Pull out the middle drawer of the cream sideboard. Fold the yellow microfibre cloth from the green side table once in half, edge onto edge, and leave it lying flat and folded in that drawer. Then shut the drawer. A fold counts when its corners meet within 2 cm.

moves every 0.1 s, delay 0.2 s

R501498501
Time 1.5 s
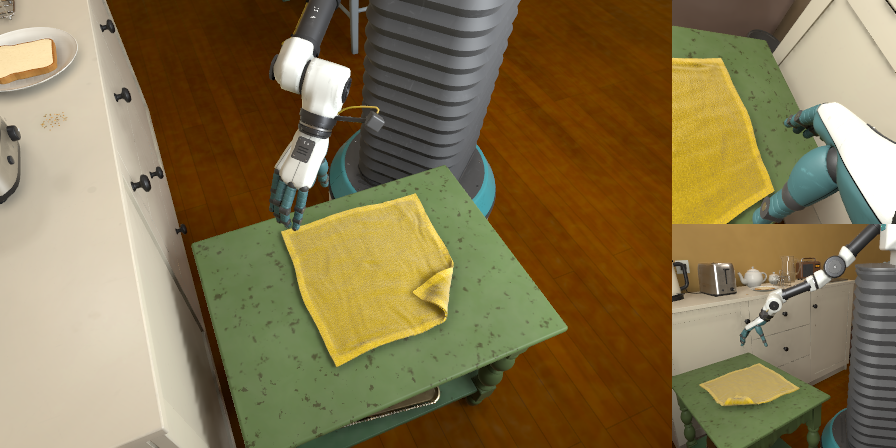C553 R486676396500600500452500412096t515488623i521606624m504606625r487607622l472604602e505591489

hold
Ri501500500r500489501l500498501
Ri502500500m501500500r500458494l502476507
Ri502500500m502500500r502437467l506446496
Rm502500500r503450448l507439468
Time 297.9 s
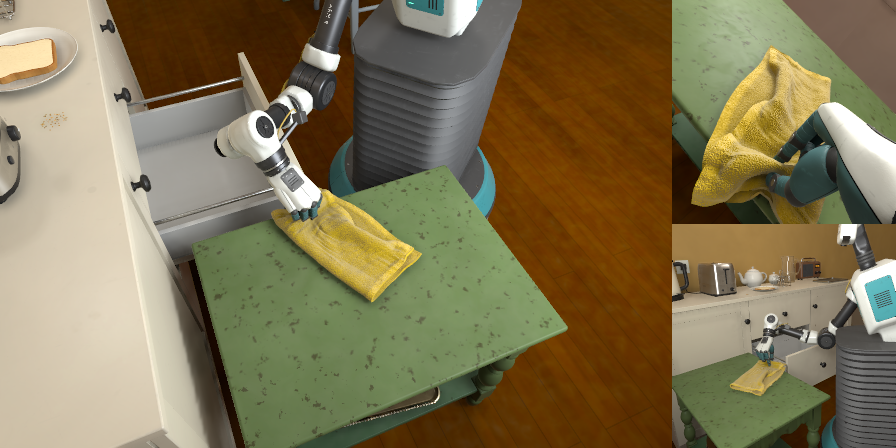C553 R486705413510599507570498429006t516525624i517547624m506544563r490541557l478541551e485682494

R504472497497501502500
R503475498498501502500
R503479498498501501500
R503484499499501501500
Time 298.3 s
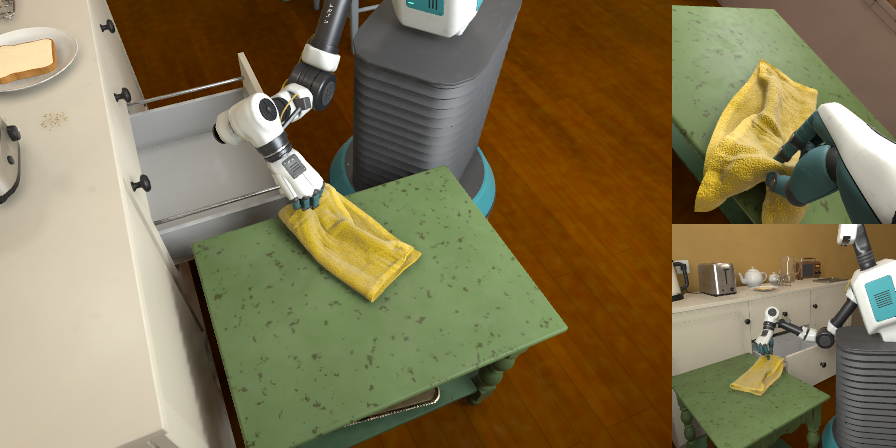C553 R487695412508600503569497428006t515525624i517547624m506545563r490543556l478542551e485681491

R502489499
R502493500
R501496500
hold
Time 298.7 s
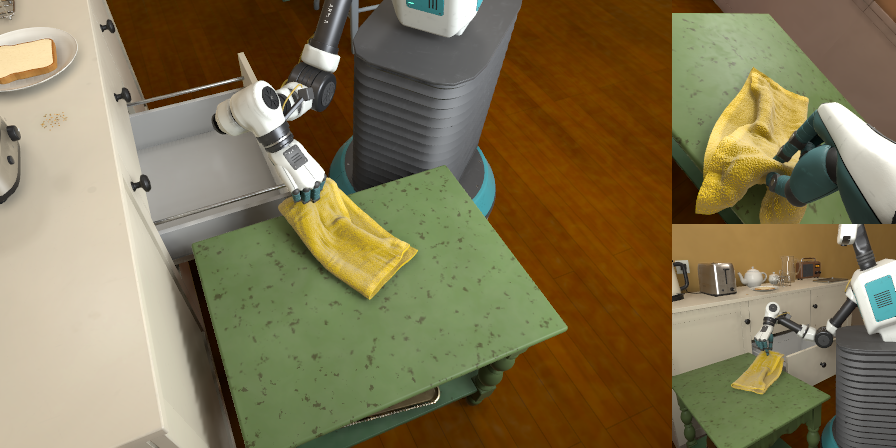C553 R487690411507600502569497427006t515525624i517547624m506545563r490543556l478542551e485680490

hold
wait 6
R502496500
R502492499499500500500
R504484498
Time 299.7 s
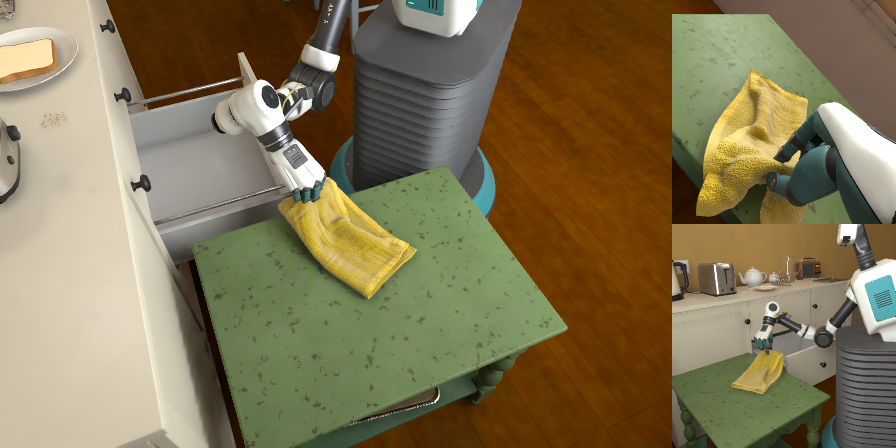C553 R487690411507600503569497427006t515525624i517547624m506545563r490543556l478542551e485680490

R504478496499500501500
R506470495499500501500
R506464494498501501500
R506458495497501500500
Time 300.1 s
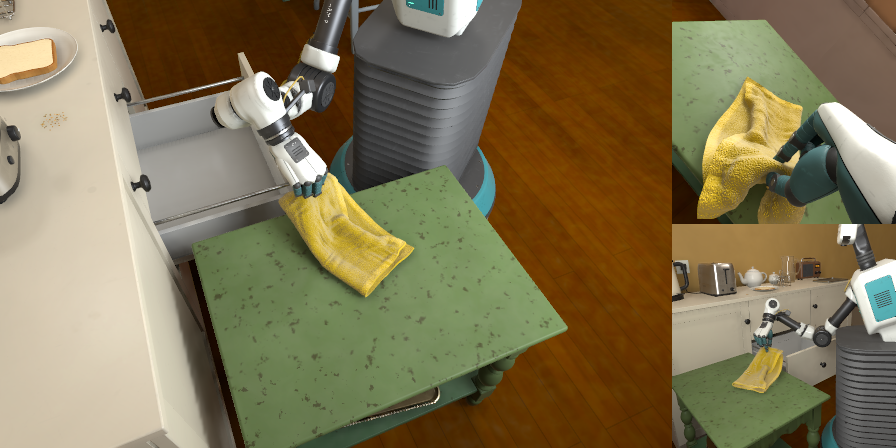C553 R488683410507600501569496427006t515525624i517547624m506545563r490543556l478542551e485678486

R505454495496501499500
R503452497495501499500
R501452499494502498500
R497453501494503498500
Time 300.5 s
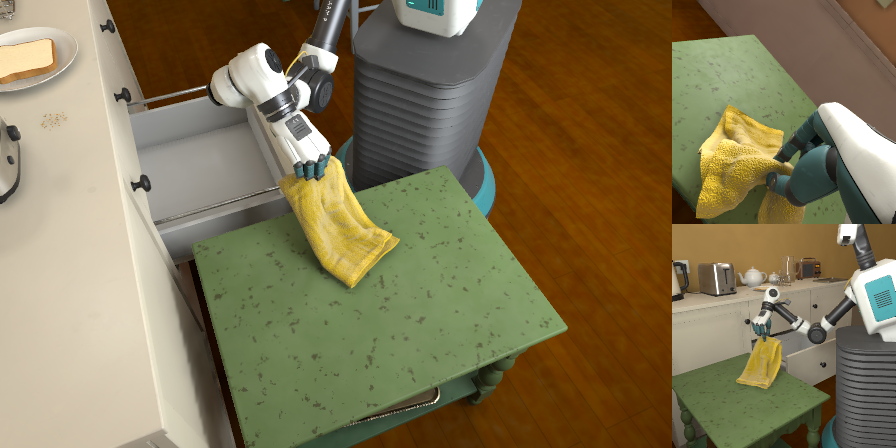C553 R490667407508600496568492427005t515525624i517547624m506545563r490543556l478542551e483673479

R494455503494503498500
R489458506495503499500
R486462508496503499500
R482466510497504499500
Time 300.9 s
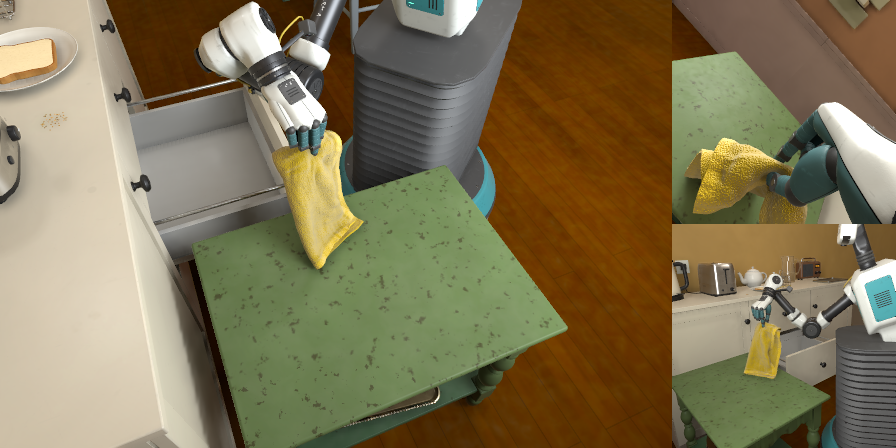C553 R488650408509599488564485425005t515526624i517547624m506545563r490543556l478542551e476666476

R480470511498504499500
R478475512499504499500
R478479512500504500500t501510498
R481484510501504500500
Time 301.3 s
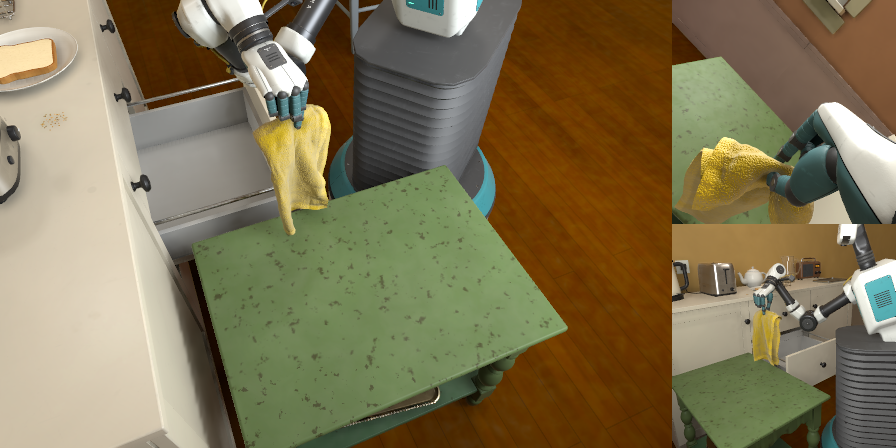C553 R480638412510598484560481422005t515526624i517547624m506545563r490543556l478542551e465659477

R485487508501503500500
R490492506
R494494505500501500500
R498496503
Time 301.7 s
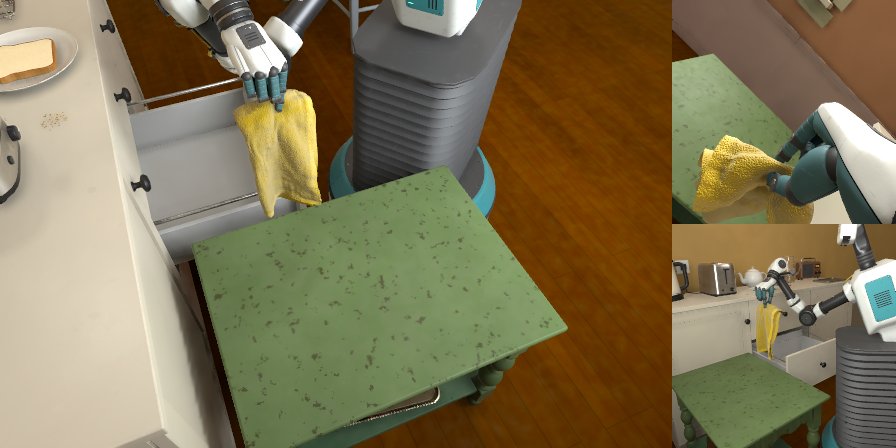C553 R473633415510598485557482420005t515526624i517547624m506545563r490543556l478542551e459655480

R500497501
hold
hold
hold
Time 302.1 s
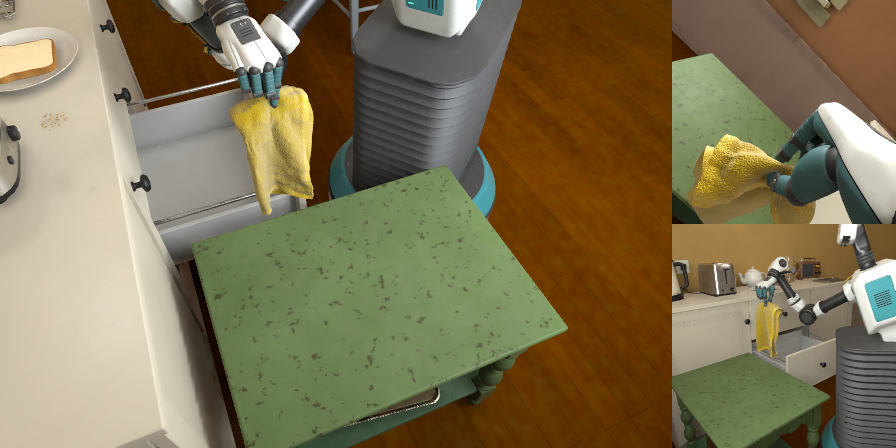C553 R472633416510598485556482419005t515526624i517547624m506545563r490543556l478542551e458655480

hold
hold
hold
hold
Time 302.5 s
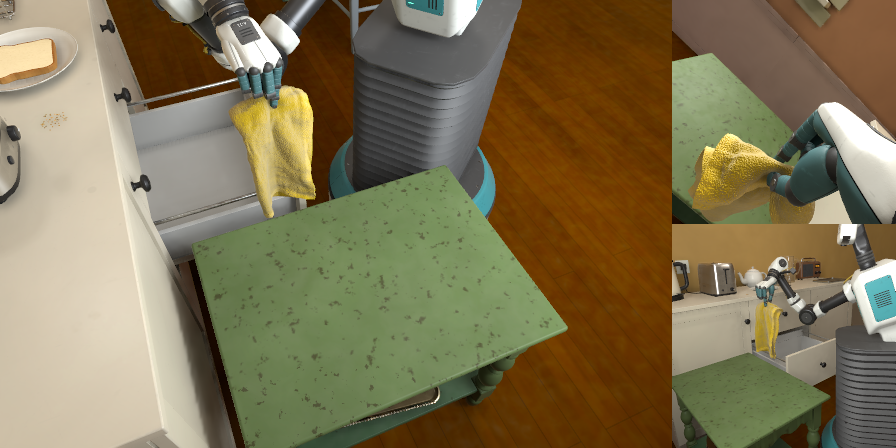C553 R472633416510598485556482419005t515526624i517547624m506545563r490543556l478542551e458655480

hold
hold
hold
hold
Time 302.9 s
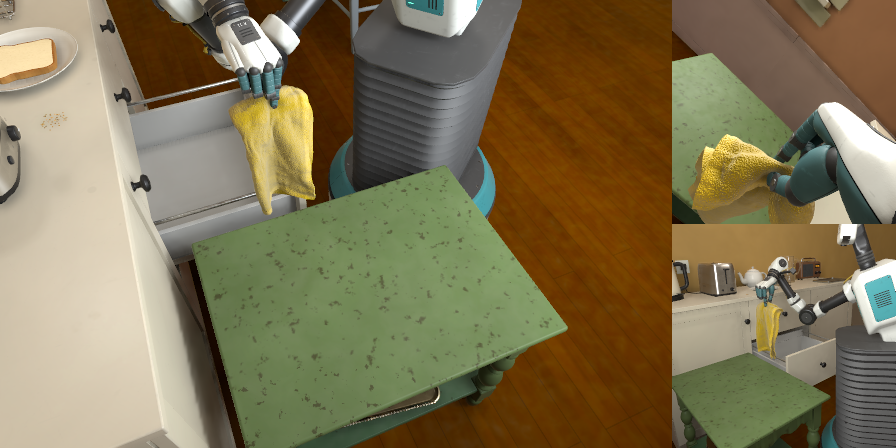C553 R472633416510598485556482419005t515526624i517547624m506545563r490543556l478542551e458655480

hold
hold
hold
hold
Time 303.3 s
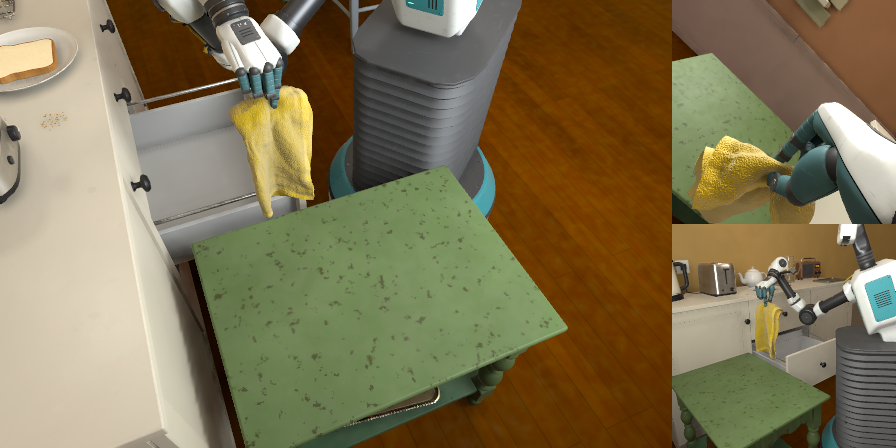C553 R472633416510598485556482419005t515526624i517547624m506545563r490543556l478542551e458655480

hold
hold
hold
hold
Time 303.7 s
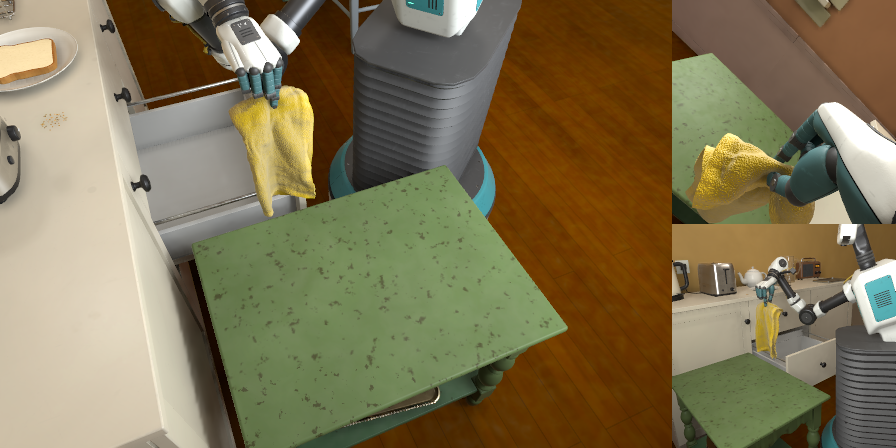C553 R472633416510598485556482419005t515526624i517547624m506545563r490543556l478542551e458655480

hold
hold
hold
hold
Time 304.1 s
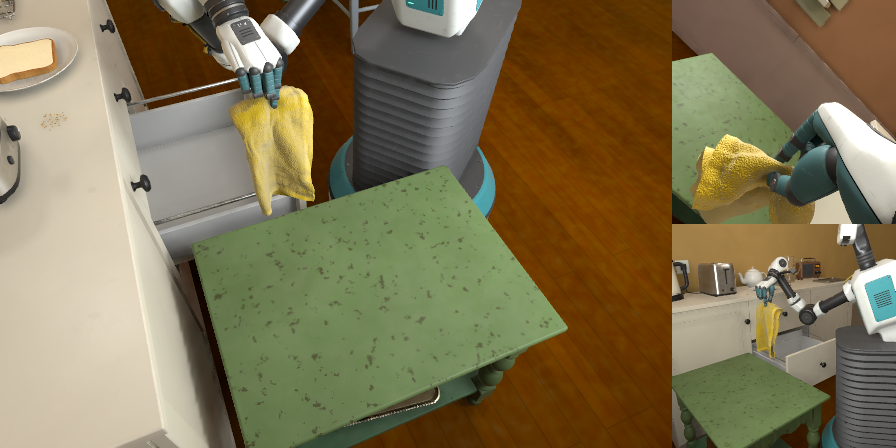C553 R472633416510598485556482419005t515526624i517547624m506545563r490543556l478542551e458655480

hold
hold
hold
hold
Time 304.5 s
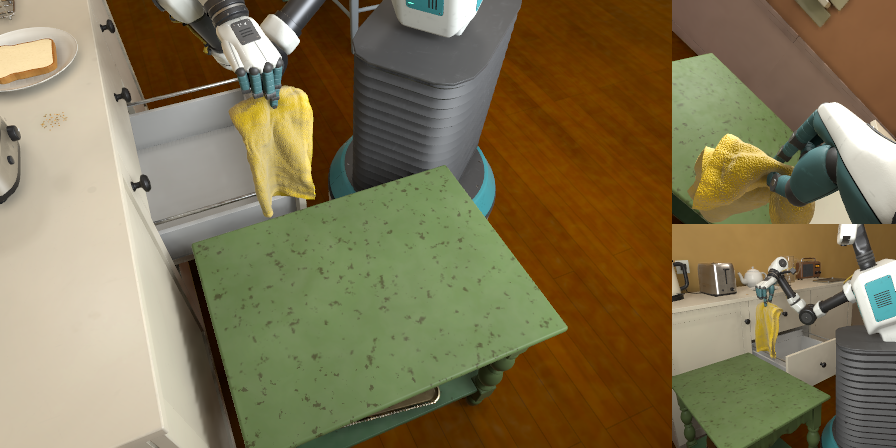C553 R472633416510598485556482419005t515526624i517547624m506545563r490543556l478542551e458655480

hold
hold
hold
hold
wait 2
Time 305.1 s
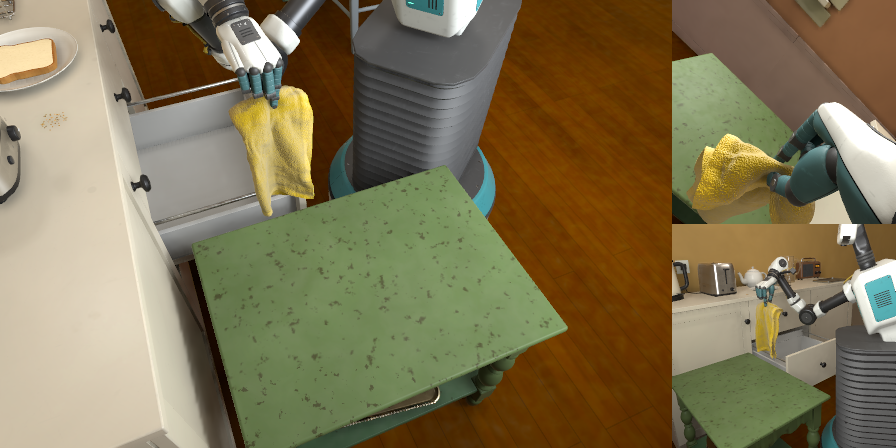C553 R472633416510598485556482419005t515526624i517547624m506545563r490543556l478542551e458655480

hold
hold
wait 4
R499498503500501501500
R495498505
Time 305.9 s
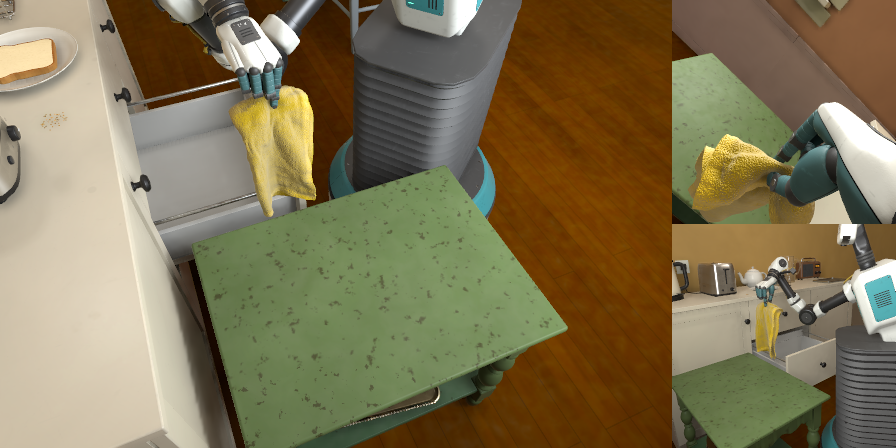C553 R472633416510598485556482419005t515526624i517547624m506545563r490543556l478542551e458655480

R489498510501502501500
R483498513501502501500
R475498519502504501500
R470499523503505502500
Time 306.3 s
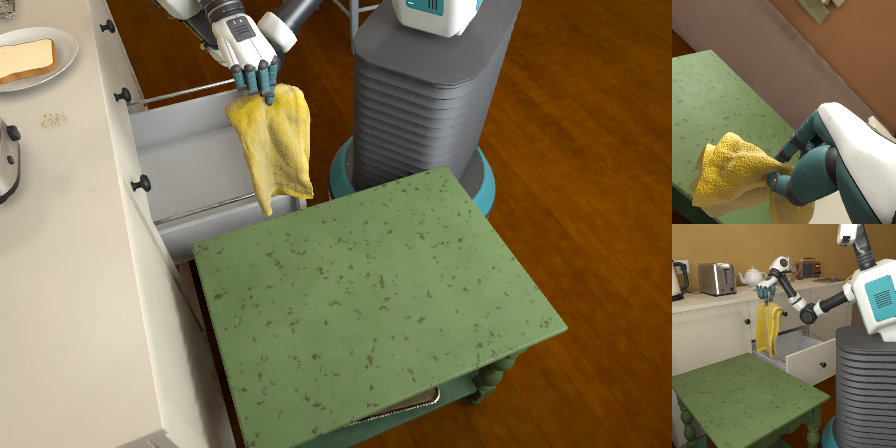C553 R468633419508599485555483418005t515526624i517547624m506545563r490543556l478542551e454654484

R465500526503506502500
R463501527504507502500
R462503528504507502500
R463505527505508502500
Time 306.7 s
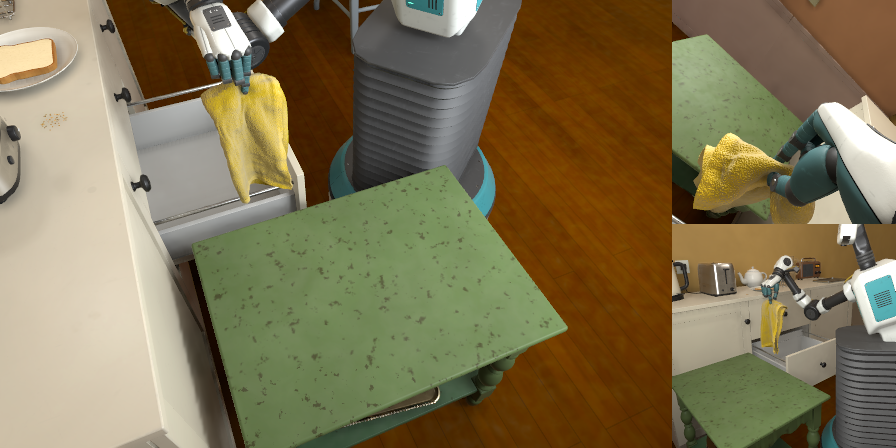C553 R454633428505599488549488414005t514526624i517547624m506545563r490543556l478542551e445651496

R465508524504508502500
R467511522504508502500
R469515520504507502500
R472519517504506502500
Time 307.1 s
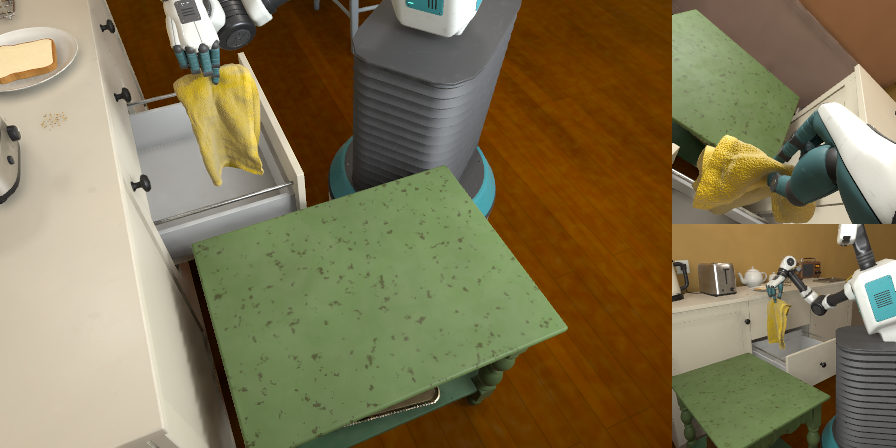C553 R440637438502600494540493408005t514526624i517547624m506545563r490543556l478542551e438648511

R476524514504505501500
R480530511504504501500
R485534508503503501500
R489538505502502501500
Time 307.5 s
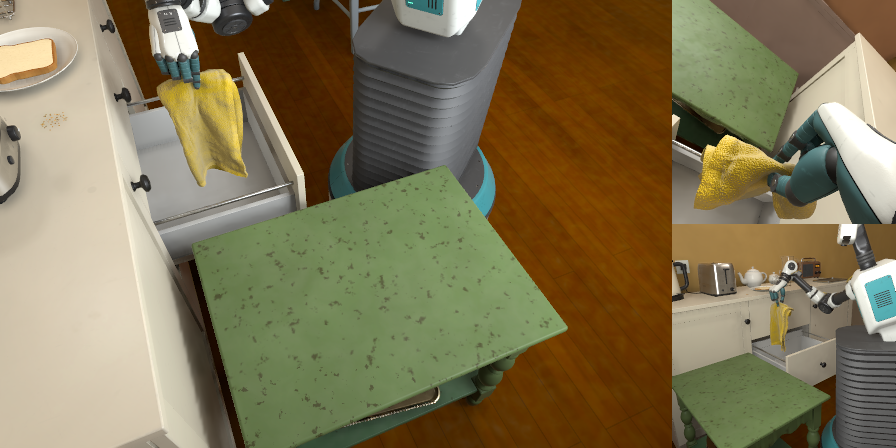C553 R429647444500600499533499406005t514526624i517547624m506545563r490543556l478542551e436648522

R493541502501502500500
R496542501
R498541500
R500537500
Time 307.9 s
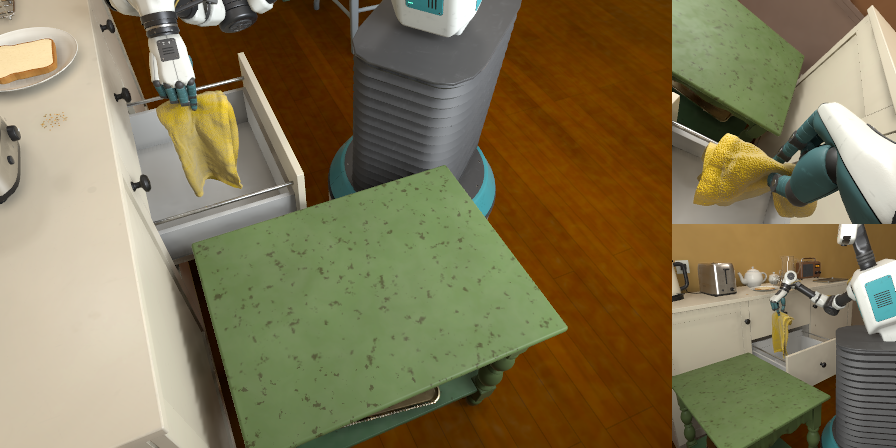C553 R426663445500600501531501405005t514526624i517547624m506545563r490543556l478542551e439652529

R500531500499501501500
R500523500
R500515500
R501509500
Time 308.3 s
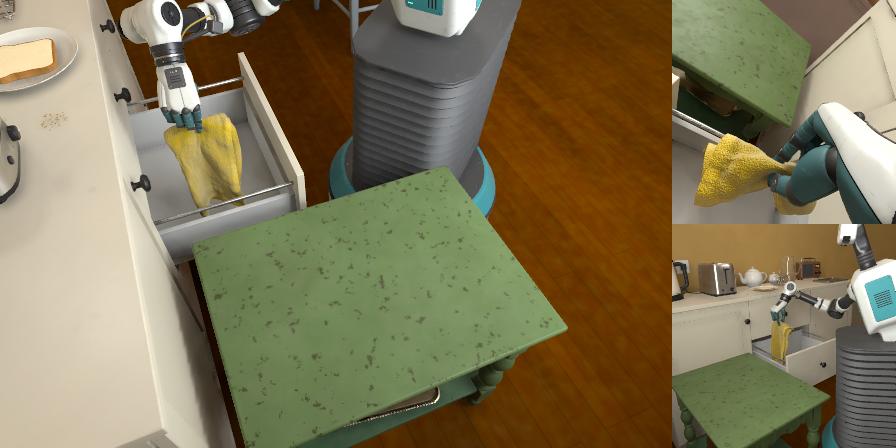C553 R425676445500600501530501405005t514526624i517547624m506545563r490543556l478542551e442656533

hold
hold
hold
hold
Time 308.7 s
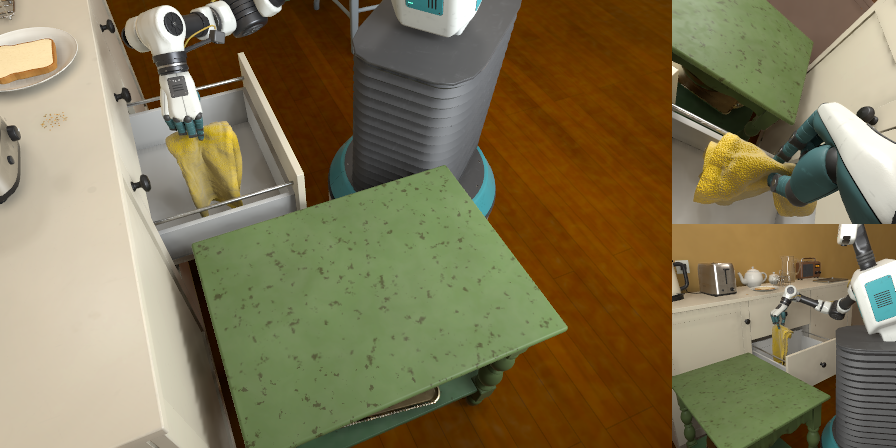C553 R425679445500600500530500405005t514526624i517547624m506545563r490543556l478542551e442657534

R501498500
hold
R501497500
R501497500
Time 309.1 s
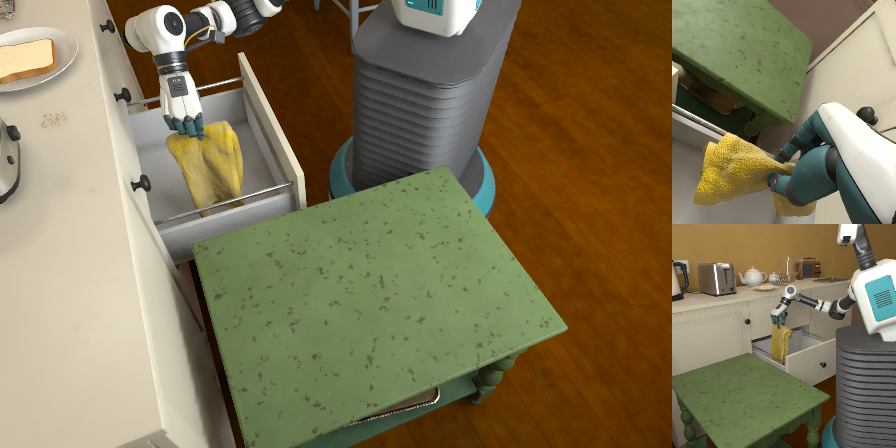C553 R425679445500600500530500405005t514526624i517547624m506545563r490543556l478542551e442658534

hold
hold
hold
hold
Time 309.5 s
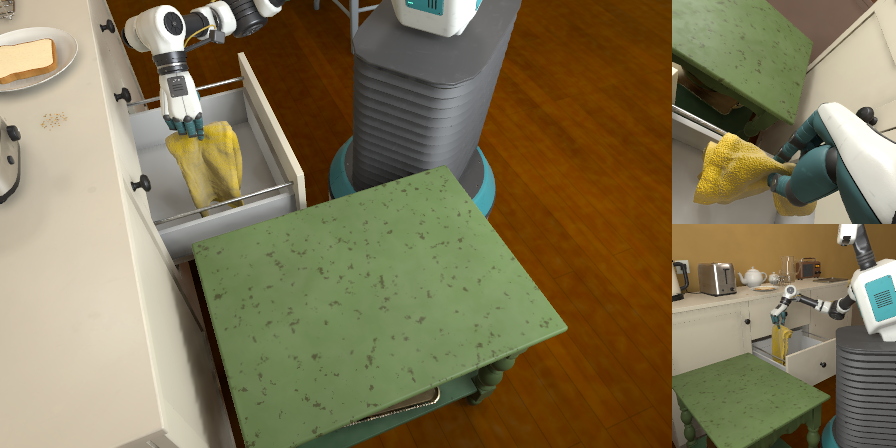C553 R425679445500600500530500405005t514526624i517547624m506545563r490543556l478542551e442657533

hold
hold
hold
hold
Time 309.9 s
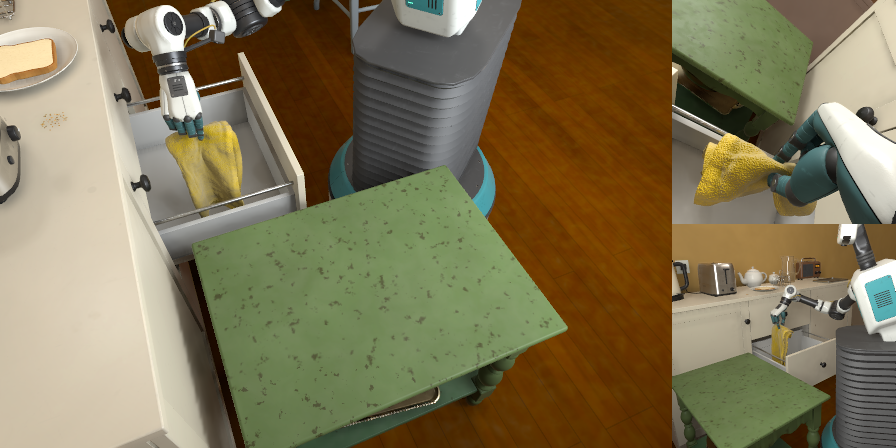C553 R425679445500600500530500405005t514526624i517547624m506545563r490543556l478542551e442658533

hold
hold
hold
R501501502
R500504504501500500500
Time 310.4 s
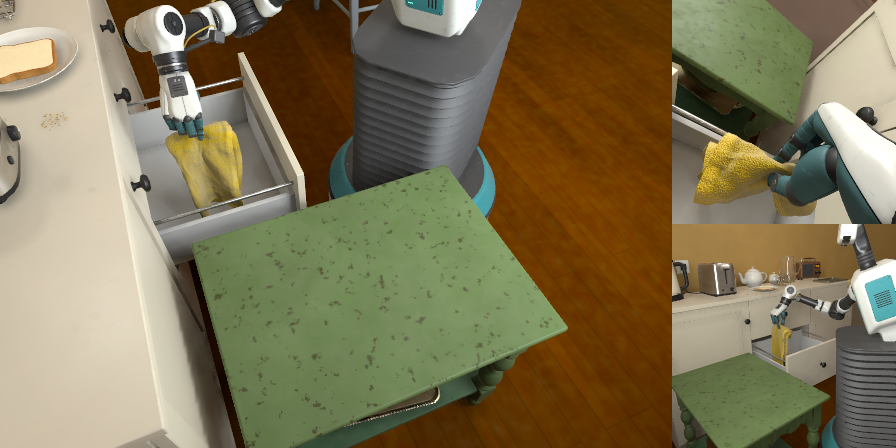C553 R425679445500600500530500405005t514526624i517547624m506545563r490543556l478542551e442658534

R498509508
R496512510502500501500
R495517515503500502500
R494520518504500502500
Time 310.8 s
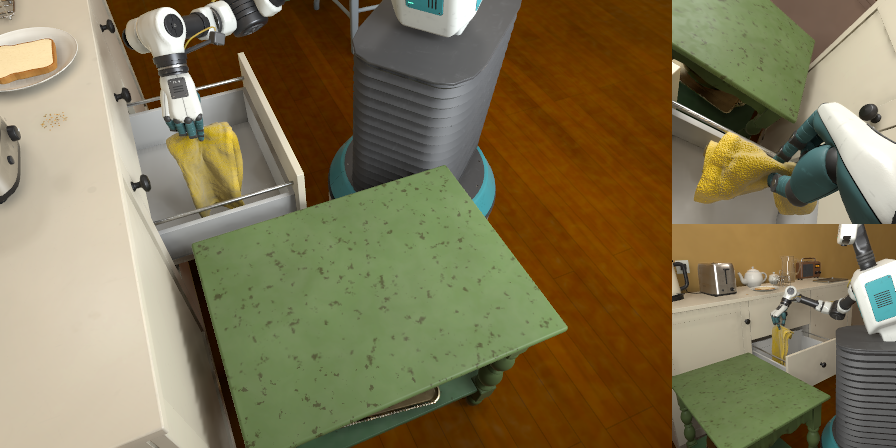C553 R424682446500600501530501405005t514526624i517547624m506545563r490543556l478542551e443657536

R493522522505500502500
R492522523505500502500
R491521525505500502500t502511498
R491520525506500502500
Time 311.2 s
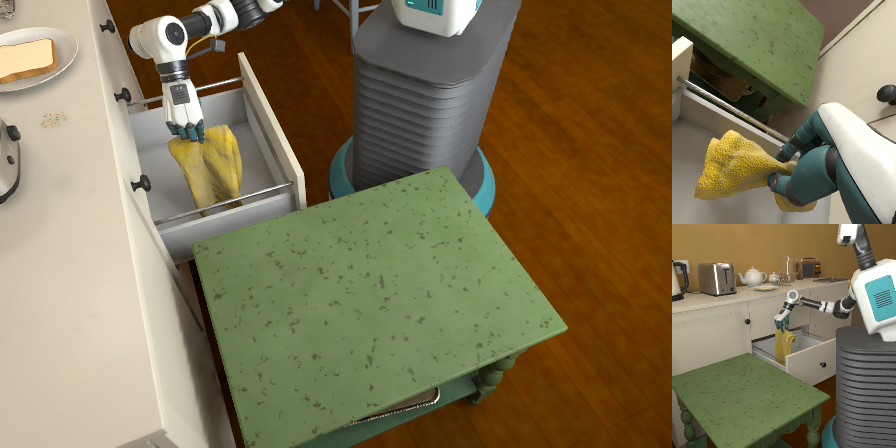C553 R421690454497600507530507405005t514525624i517546624m506545563r490543556l478542551e443656542

R491519526506500502500
R490520525506500502500
R490521526506500503500
R491521525505499503500
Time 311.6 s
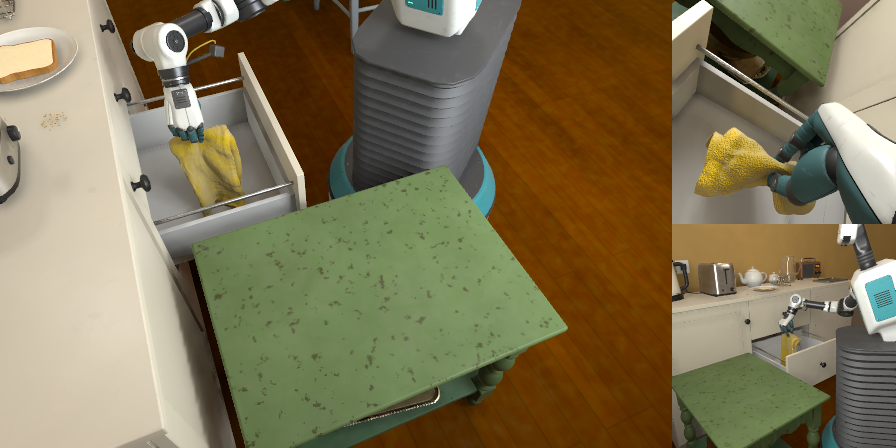C553 R417699464495599514530515406005t514525625i517546624m506545563r490543556l478542551e443654549

R491521525505499503500
R491521524505500502500
R492522524505500502500
R492523524505500502500
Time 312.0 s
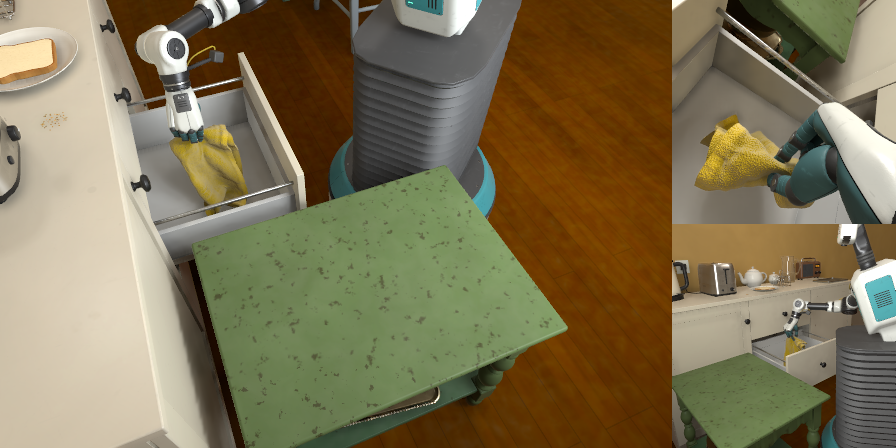C553 R413707473491597521530523407005t514525625i517546624m506545563r490543556l478542551e444652553

R492523524505500502500
R492522523505501502500
R492522523504501502500
R492522522504500502500
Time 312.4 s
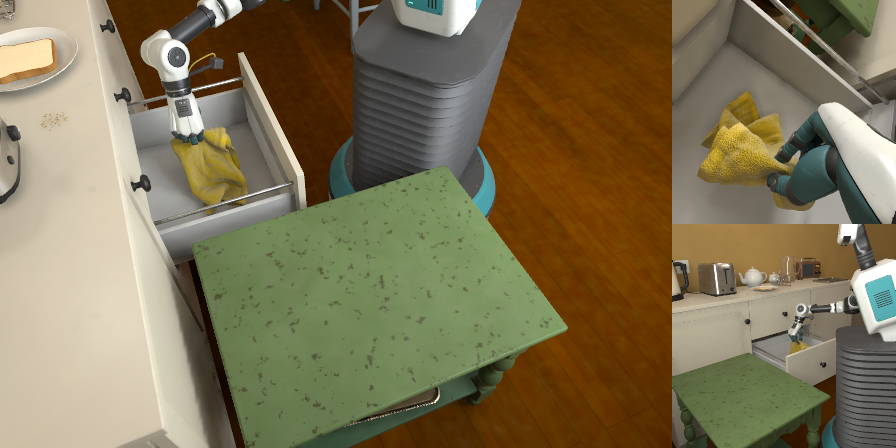C553 R409717483489596527529529409005t514525625i518546624m506545563r490543556l478542551e445652556

R493522521503500502500
R493521519503500502500
R494520519503500502500
R494518517502500502500
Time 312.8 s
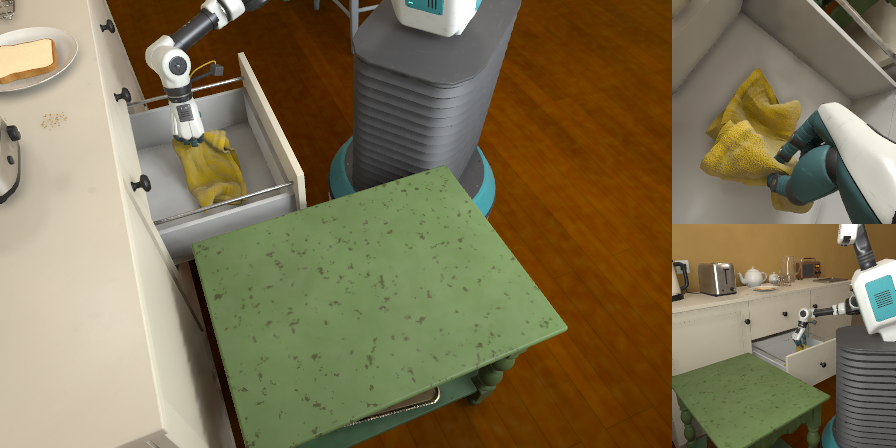C553 R406726491487594532528534410005t514525625i518546624m506545563r490543556l478542551e447654558

R495517516
R495516514501500501500
R496514512501500501500
R497511509
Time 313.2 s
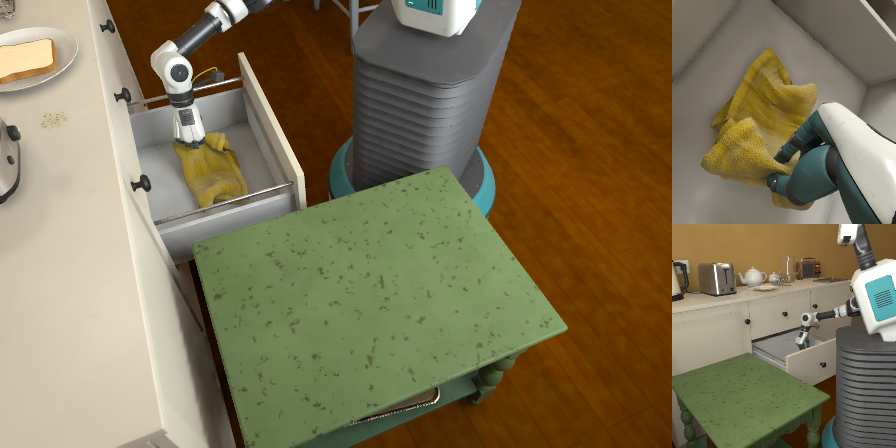C553 R403734498486593534527537411005t514525625i518546624m506545563r490543556l478542551e448656558

R499507507
R499505505500500501500
hold
hold
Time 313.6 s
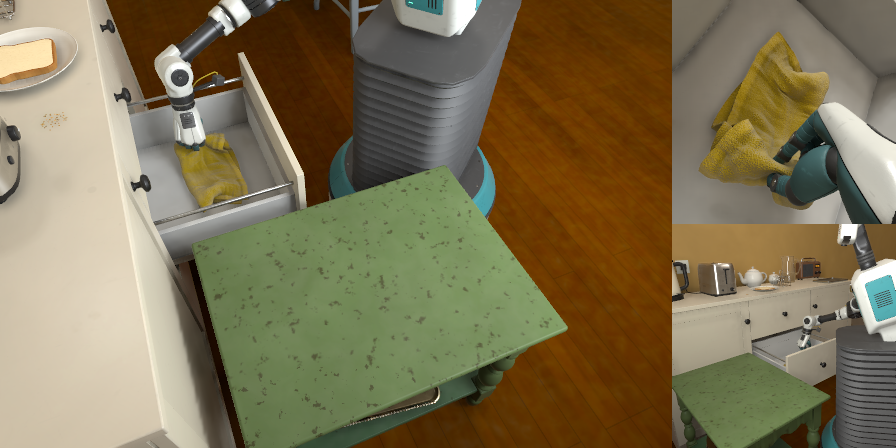C553 R402739501485593535527538411005t514525625i518546624m506545563r490543556l478542551e449657558

hold
hold
hold
hold
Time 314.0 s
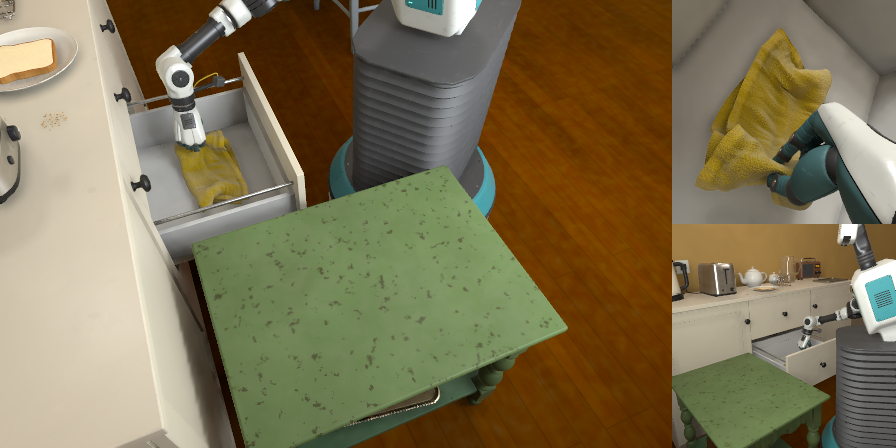C553 R402740501485593535526538411005t514525625i518546624m506545563r490543556l478542551e449657558

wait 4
R502495499
R503491497499500499500
R504485493498500499500
R505479489497500498500
R506473484496500498500
R508468481496500497500
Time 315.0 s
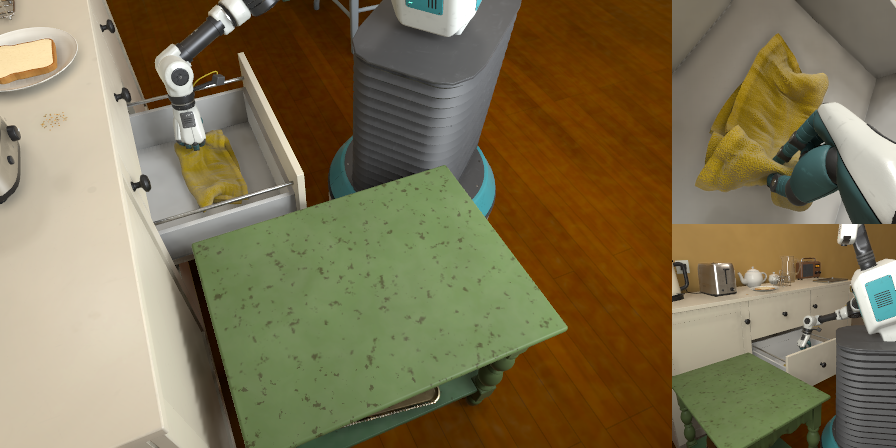C553 R402736499486593533527536411005t514525625i518546624m506545563r490543556l478542551e448655559

R509464478495500497500
R510461476495500497500
R511460475494500497500
R511461475494500497500
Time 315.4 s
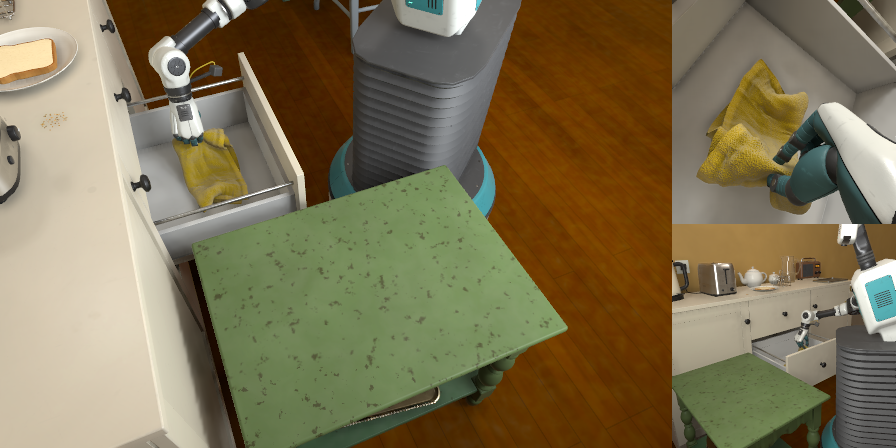C553 R405725492489596528528530409005t514525625i518546624m506545563r490543556l478542551e445650559

R512462475494500497500
R512462474494500497500
R512462473494500497500
R512463473494500498500
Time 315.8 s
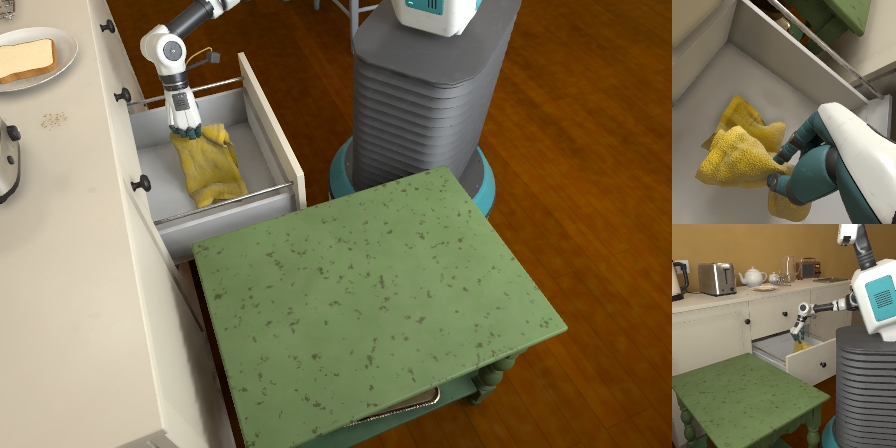C553 R410711481493598520529521407005t514525625i517546624m506545563r490543556l478542551e443646559

R513464472494499498500
R513465471494500498500
R514468471494500498500
R514470471494500499500
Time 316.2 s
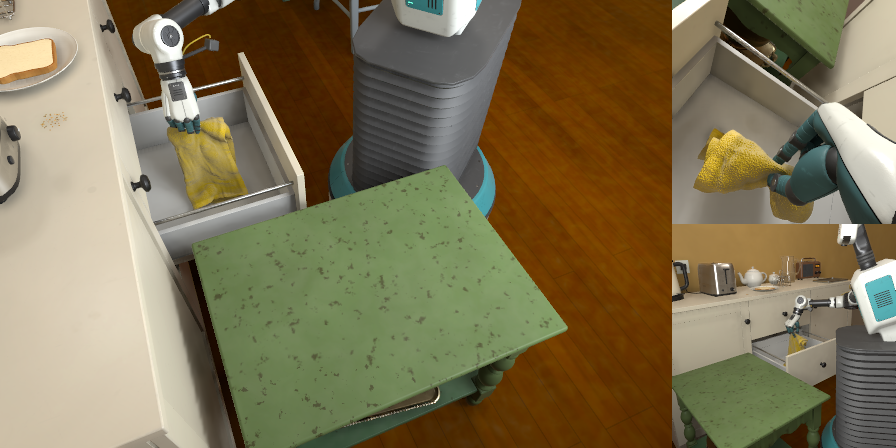C553 R414697470496599513530513406005t514526625i517547624m506545563r490543556l478542551e441646554

R513474471494500499500
R513478472494500499500
R512484473495500499500
R511488475496501499500
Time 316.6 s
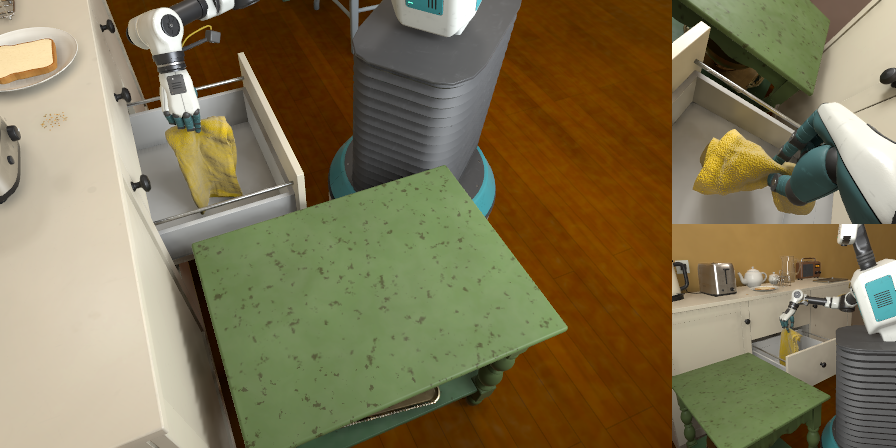C553 R419687459498600505530505405005t514526625i517547624m506545563r490543556l478542551e441651547

R511491477497501499500
R510493479497501499500
R509496481
R507497484498500500500
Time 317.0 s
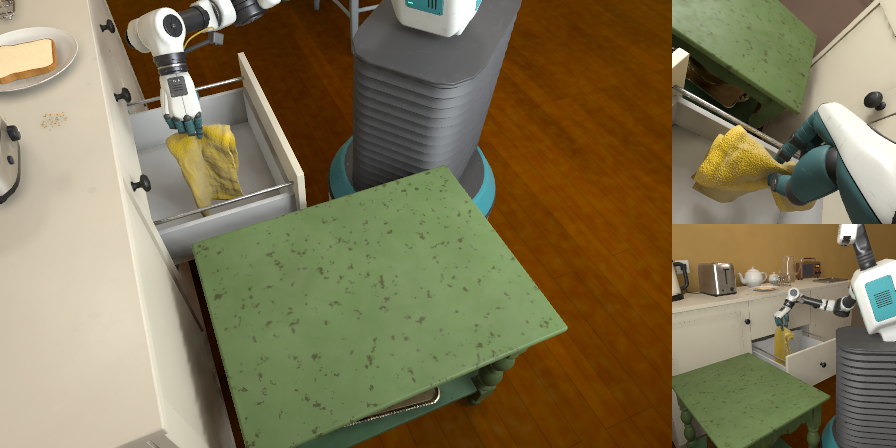C553 R423683449500600500530500404005t514526624i517547624m506545563r490543556l478542551e443657538

R506497489
R504498493
R503498497
hold
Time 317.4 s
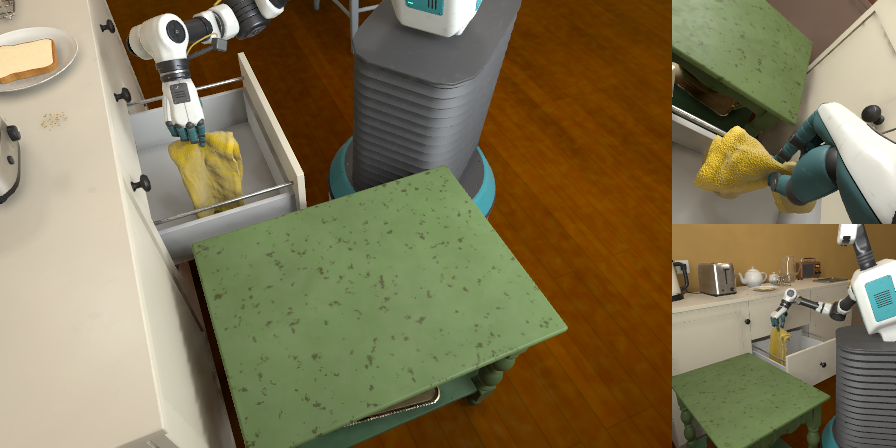C553 R426682443500600498530498405005t513526624i517547624m506545563r490543556l478542551e444660533

R501498500
hold
hold
hold
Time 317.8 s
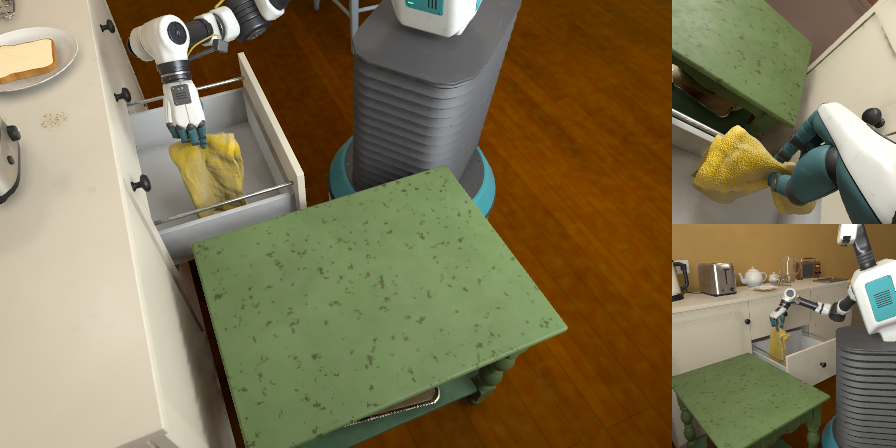C553 R426682442500600498530498405005t514526624i517547624m506545563r490543556l478542551e444660533

hold
hold
hold
hold
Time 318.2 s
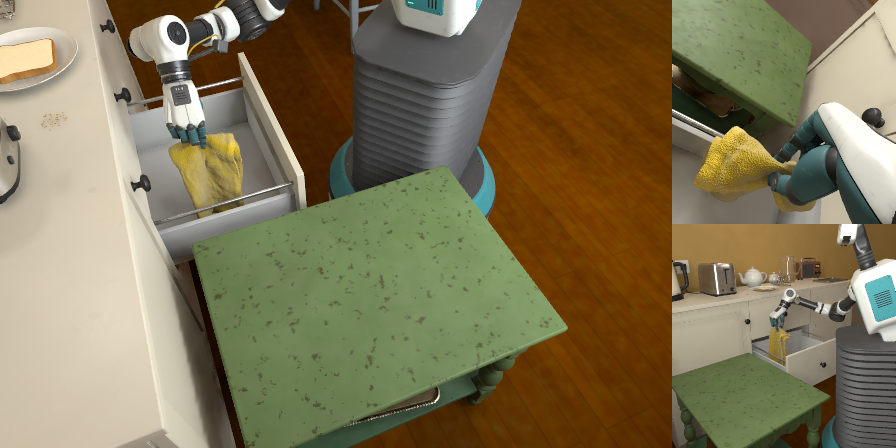C553 R426682442500600498530498405005t513526624i517547624m506545563r490543556l478542551e444660533

hold
hold
hold
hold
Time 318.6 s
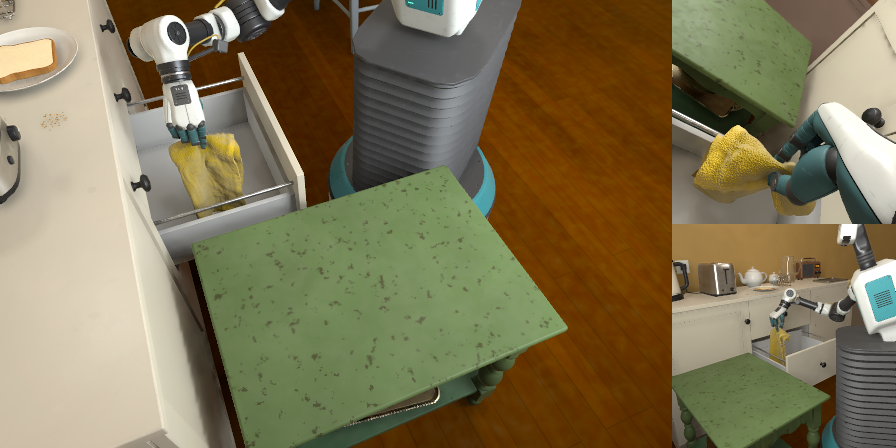C553 R426682442500600498530498405005t514526624i517547624m506545563r490543556l478542551e444660533

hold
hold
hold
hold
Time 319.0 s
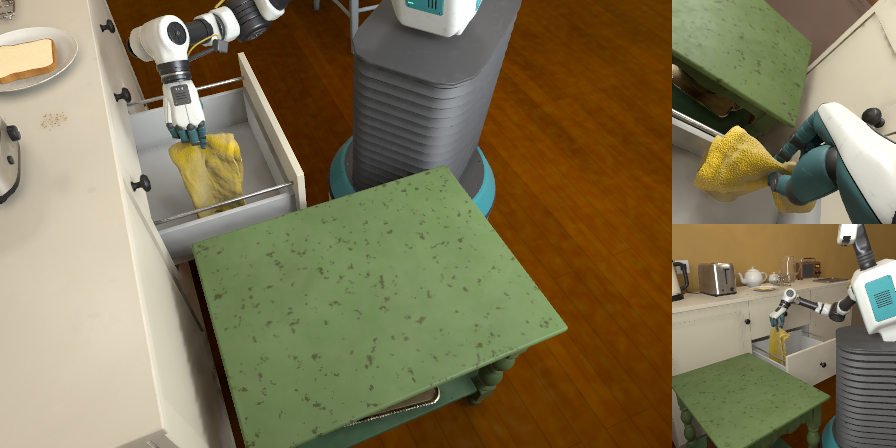C553 R426682442500600498530498405005t513526624i517547624m506545563r490543556l478542551e444660533

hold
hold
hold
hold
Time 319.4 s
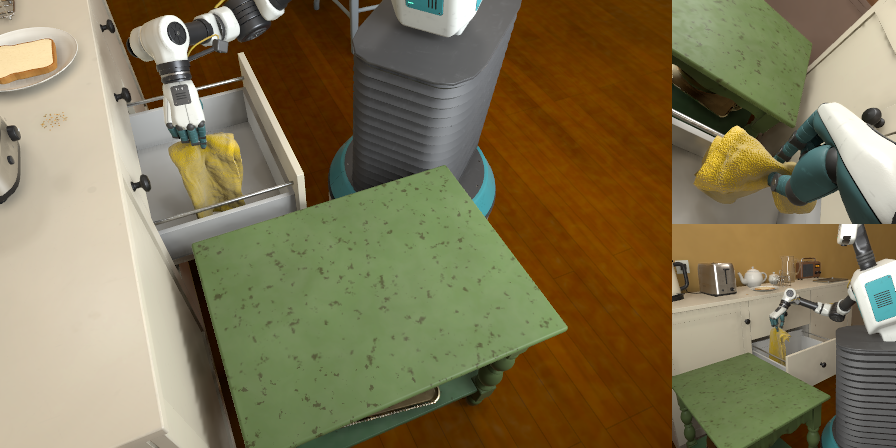C553 R426682442500600498530498405005t513526624i517547624m506545563r490543556l478542551e444660533

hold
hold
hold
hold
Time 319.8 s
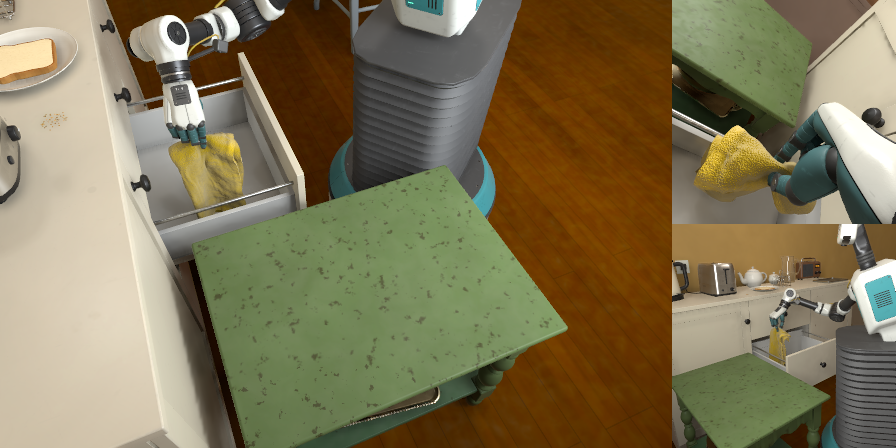C553 R426682442500600498530498405005t514526624i517547624m506545563r490543556l478542551e444660533

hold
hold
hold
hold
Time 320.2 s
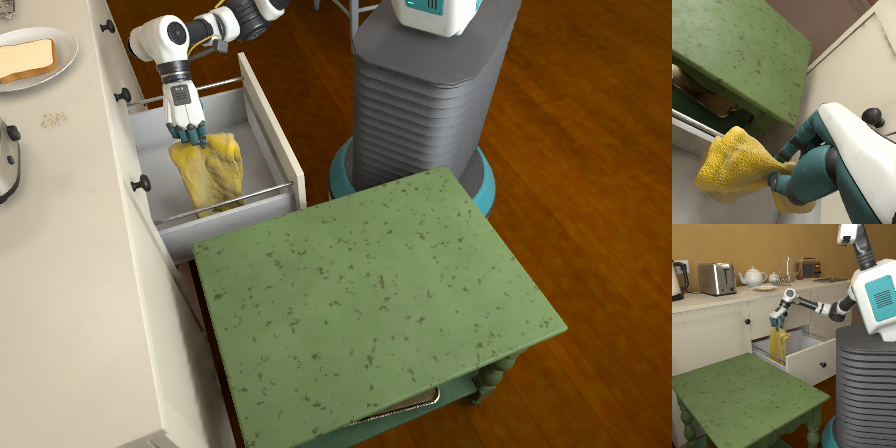C553 R426682442500600498530498405005t514526624i517547624m506545563r490543556l478542551e444660533

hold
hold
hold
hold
